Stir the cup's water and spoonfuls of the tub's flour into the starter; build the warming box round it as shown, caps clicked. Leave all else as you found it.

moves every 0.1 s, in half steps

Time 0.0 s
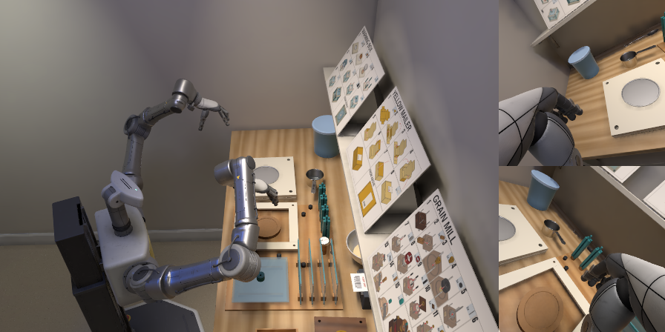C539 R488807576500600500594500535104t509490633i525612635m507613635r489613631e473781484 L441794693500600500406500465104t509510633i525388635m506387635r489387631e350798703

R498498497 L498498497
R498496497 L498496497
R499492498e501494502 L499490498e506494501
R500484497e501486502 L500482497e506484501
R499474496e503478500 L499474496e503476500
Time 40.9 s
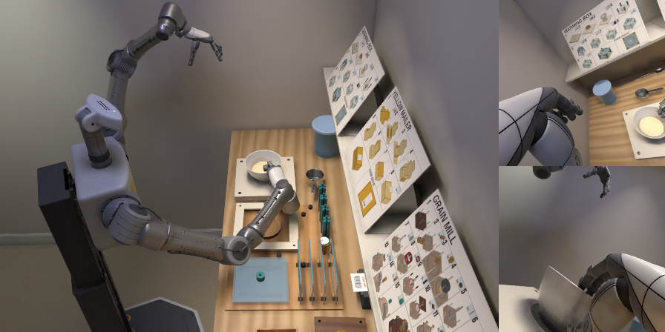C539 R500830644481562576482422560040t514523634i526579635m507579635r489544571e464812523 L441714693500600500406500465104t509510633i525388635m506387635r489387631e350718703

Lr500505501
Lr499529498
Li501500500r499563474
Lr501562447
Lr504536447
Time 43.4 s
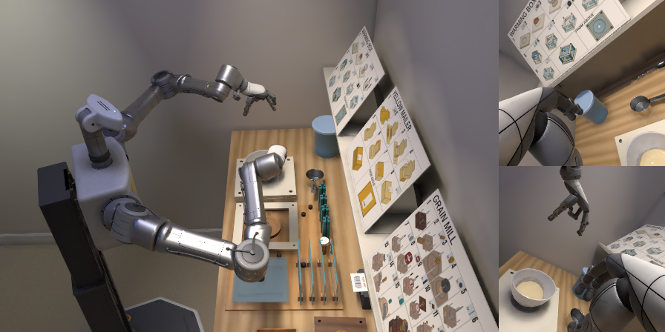C539 R506780600504593537531464588039t514523634i526579635m507579635r489544571e482768476 L495766672503598517404508472104t509510633i526388635m506387635r489456572e394743698

R493444432477528503500 L572570469508502497500
R494448437478528502500 L571570470509502498500
R494456444478524502500 L572572472509502495500
R494464454483518501500 L570572473508502497500e557542456
R494474469488514501500 L570572473508504497500e559534452
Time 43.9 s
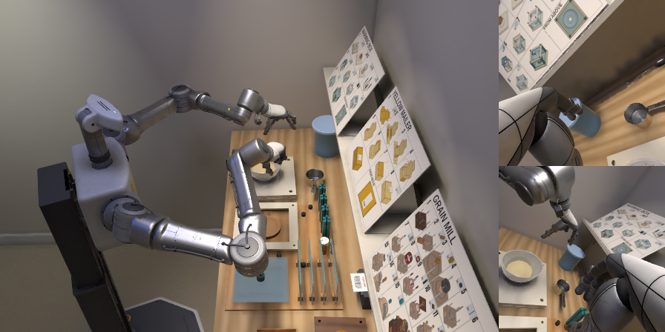C539 R504768584510598518552479583039t514523634i526579635m507579635r489544571e481753469 L515786664504597524404510475104t509510633i526388635m506387635r489456572e411754688

R495482481491508502500 L571570470509504495500
L569572472509502495500
L569572474508502497500
R497498500500500500500 L569574474508504497500
L566574477508504497500
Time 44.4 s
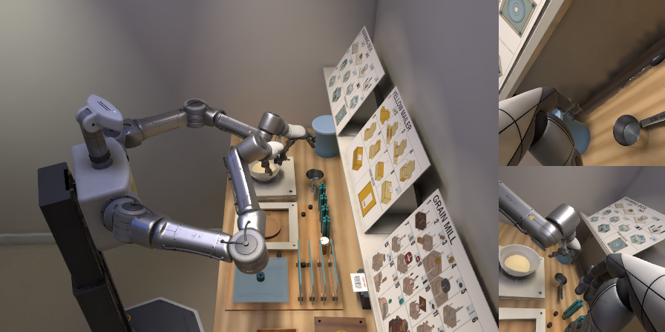C539 R504766581510599514555483581039t514523634i526579635m507579635r489544571e481750469 L533804657506595530403512478104t509510633i526388635m506387635r489456572e425764671

L561578481509502495500
L552578485508502494500
L541570491506504495500e530534434
L528558496505502496500
L516540501505500496500
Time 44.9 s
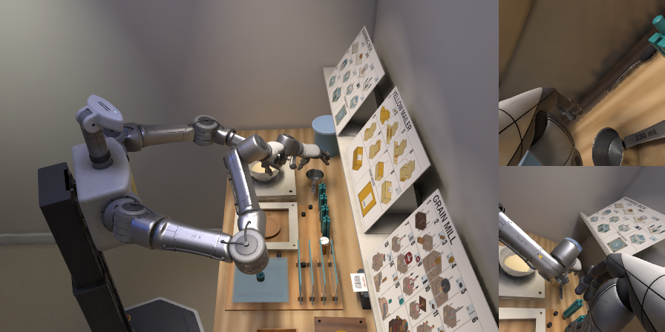C539 R504766581510598514555483581039t514523634i526579635m507579635r489544571e481750469 L549826652508593536403515482104t509510633i526388635m506387635r489456572e434774654

L507526502
hold
hold
L495498504
hold
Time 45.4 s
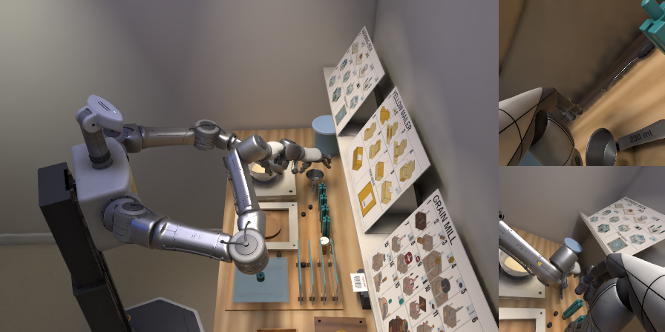C539 R504766581510598515555483581039t514523634i526579635m507579635r489544571e481750469 L551830652509592537403517482104t509510633i526388635m506387635r489456572e435776651

hold
hold
R495500504 L494494502
R496500505
L494496502
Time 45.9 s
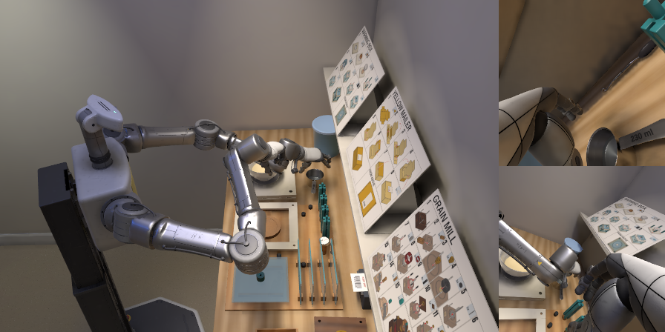C539 R504766581510598515555483581039t514523634i526579635m507579635r489544571e481750469 L550830653509592537403517482104t509510633i526388635m506387635r489456572e435776651

L494498499500502500500
hold
hold
L497506502
L496518505
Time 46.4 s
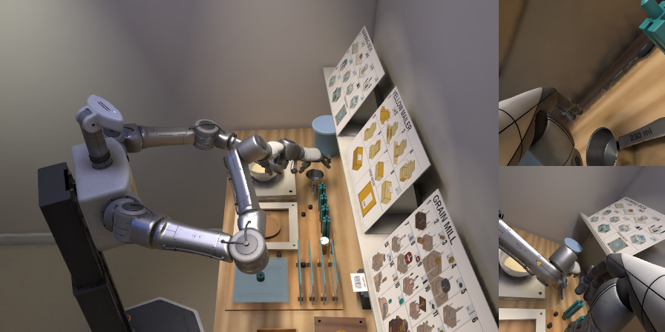C539 R504766581510598515555483581039t514523634i526579635m507579635r489544571e481750469 L550830653509592537403517483104t509510633i526388635m506387635r489456572e434776651

L496530508
L497536510
L496540508
L498538507
L498532507
